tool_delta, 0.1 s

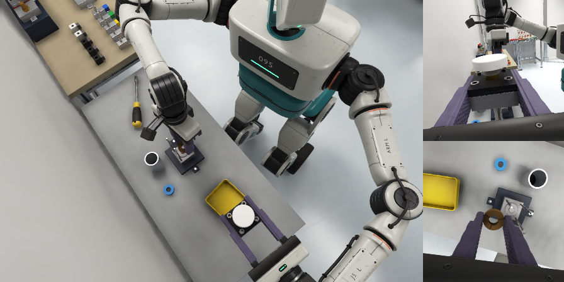R -147 765 299, -3 100 -9, -72 4 70, 35. L -2 680 99, -60 0 80, 80 -1 60, 60. Base. Camera 961, -8 92 37, 100 9 0

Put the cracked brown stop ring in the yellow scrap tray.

R503447501507511483492 L502500500500500500490 B500500500
